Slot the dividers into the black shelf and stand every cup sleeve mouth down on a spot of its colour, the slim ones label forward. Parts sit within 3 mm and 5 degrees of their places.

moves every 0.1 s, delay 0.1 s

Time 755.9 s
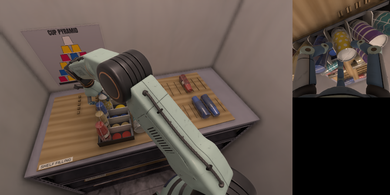C549 R435648374512598516559480578061t500463646i535518646m466518646e488552311

hold
Ri501501500
Rt500499500
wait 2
R500495500
R500489500
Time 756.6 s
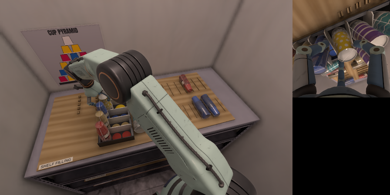C549 R435648374512598516559480578070t500457646i537522646m463522646e488552311

R502480502
R505473505499502500500
R513475515497510500500
R522484526494519501500
R528493534490532503500
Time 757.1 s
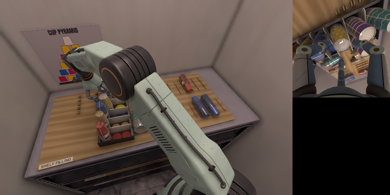C549 R438636378513598512567482572070t500457646i537522646m462522646e492551315

R532499538487543505500
R533504537487547508500
R533506536488548511500
R534507536490549513500
R534510535493549514500
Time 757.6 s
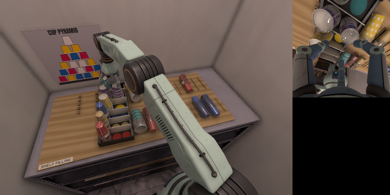C549 R453636395499599485600502510070t500457646i537522646m462522646e500567331

R532511534496548515500
R531512533498548516500
R530514533501549516500
R529517532504548515500
R526523531506540511500
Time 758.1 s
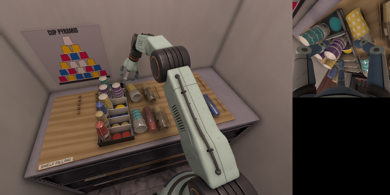C549 R469643415460592497563525426070t500457646i537522646m462522646e520560337

R520529528505529507500
R508529520504516504500
R499525510
R496517504
R497509501
